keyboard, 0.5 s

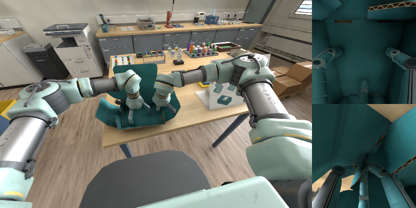R 23 465 435, -6 93 35, -99 -1 -15, 0, tips 0 -11 146, 4 2 146, -5 3 145. L -111 495 395, 1 100 0, -62 1 78, 110, tips 0 63 147, 55 -32 146, -55 -31 147. Base. Head -11 46. Camera 512, 0 72 70, 100 0 0

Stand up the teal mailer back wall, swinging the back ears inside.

R> z19 L> a1 r114 q8 l10 x1 index 7 -1 -1
